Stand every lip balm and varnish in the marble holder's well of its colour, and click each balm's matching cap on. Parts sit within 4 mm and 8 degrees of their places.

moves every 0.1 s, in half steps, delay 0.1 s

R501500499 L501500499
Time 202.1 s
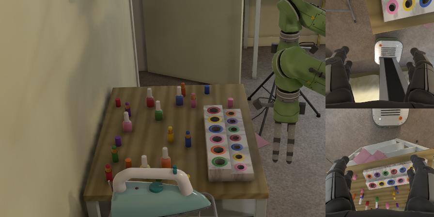C531 R595679590500600500475500403126t518426647i518574647m482574647r482426647e667644588 L579691522500600500525500597126t518574647i518426647m482426647r482574647e647647490

B502497502
B508489507
L500498503 B517478515
B526467522
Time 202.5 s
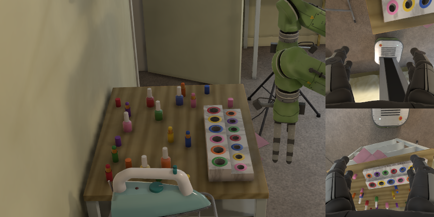C531 R593678592500600500477500403126t518426647i518574647m482574647r482426647e664644592 L578691523500600501523499597126t518574647i518426647m482426647r482574647e645647495

L495500514 B533459527
B537453531
R496502507 B540450533
B540450534
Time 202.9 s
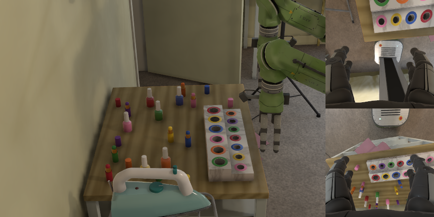C531 R577679609500600499485499401126t518426647i518574647m482574647r482426647e649644613 L568691539500600500514500599126t518574647i518426647m482426647r482574647e639647514

B538453532
B533459528
B527466523
B520475517
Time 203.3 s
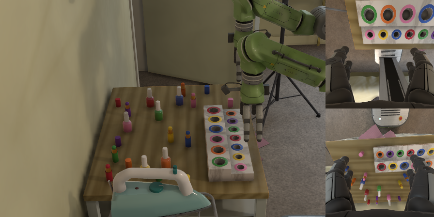C531 R561679621500600499494499400126t518426647i518574647m482574647r482426647e633644631 L558691550500600500506500600126t518574647i518426647m482426647r482574647e631647532

B511485510
hold
hold
hold
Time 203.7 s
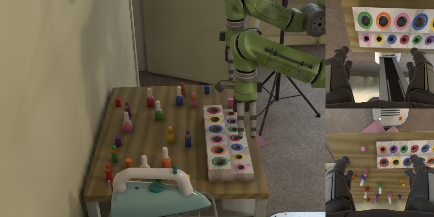C531 R558679623500600499496499400126t518426647i518574647m482574647r482426647e630644635 L556691552500600500504500600126t518574647i518426647m482426647r482574647e630647535

hold
hold
hold
hold
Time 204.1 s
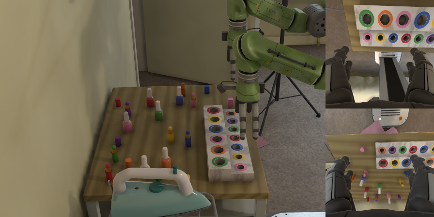C531 R559679622500600500496500400126t518426647i518574647m482574647r482426647e629644634 L556691552500600500504500600126t518574647i518426647m482426647r482574647e629647535

hold
hold
hold
R500490500502500504500t500505500i500495500m500495500r500505500 L500498511500484500500t500495500i500505500m500505500r500495500
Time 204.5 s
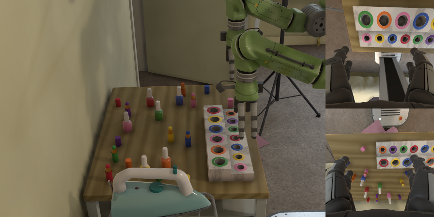C531 R558679623500600500496500400126t518426647i518574647m482574647r482426647e629644635 L556691552500600500504500600126t518574647i518426647m482426647r482574647e629647535

R495482506502498510500t500510500i500490500m500490500r500510500 L495498526500466500500t500489500i500511500m500511500r500489500
R488468510501496520500t500511500i500489500m500489500r500511500 L490496540500450497500t500488500i500512500m500512500r500488500
R485456516501494528500t500510500i500489500m500489500r500511500 L486494547500440497500t500490500i500511500m500511500r500489500
R484446518500494535500t500507500i500489500m500489500r500511500 L483492550501434499500t500493500i500511500m500511500r500489500e464500512
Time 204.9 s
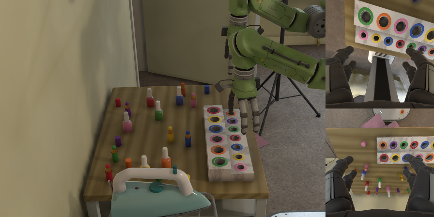C531 R556673624487599500498500400107t518438647i518562647m482562647r482438647e631646635 L554690559501600500472500596106t518561647i518439647m482439647r482561647e624649537

R484446518501494537500t500506500i500489500m500489500r500511500 L482494552503434497500t500495500i500511500m500511500r500489500
R486452515501494534500t500505500i500489500m500489500r500511500 L480492550503434497500t500495500i500511500m500511500r500489500
R490460510501494528500t500506500i500489500m500489500r500511500e506514500 L475490550503434497500t500494500i500511500m500511500r500489500e461494518
R493474507499496521500t500507500i500489500m500489500r500511500 L469490551504432498500t500493500i500511500m500511500r500489500
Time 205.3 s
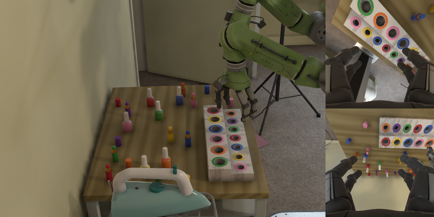C531 R552662628464593500502501400087t518446647i518548647m482548647r482452647e634652635 L550689570503600502430500572086t518554647i518452647m482452647r482548647e616648540

R496482507499498516500t500508500i500489500m500489500r500511500 L466490551506432497500t500492500i500511500m500511500r500489500e461488521
R499490504t500509500i500489500m500489500r500511500 L463490551507434498500t500491500i500512500m500512500r500488500
Rt500509500i500488500m500488500r500512500 L459488552507434498500t500491500i500512500m500512500r500488500
Rt500509500i500488500m500488500r500512500 L455486554508432500500t500491500i500512500m500512500r500488500
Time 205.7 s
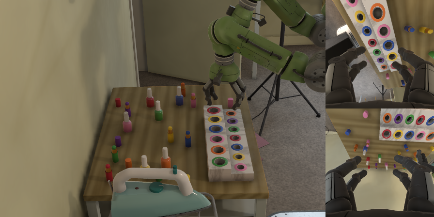C531 R551660629457590499503500400063t518456647i518535647m482535647r482465647e635654635 L541687581503600507405500531062t518544647i518465647m482465647r482535647e606648545

Rt500509500i500487500m500487500r500513500 L449482554508434500500t500491500i500512500m500512500r500488500
Rt500512500i500488500m500488500r500512500 L441480557511434500500t500488500i500511500m500511500r500489500
Rt500512499i500494499m500494499r500506499 L433476560514434502500t500488500i500506500m500506500r500494500
Rt500513499i500496499m500496499r500504499 L427474560514436505500t500487500i500504500m500504500r500496500
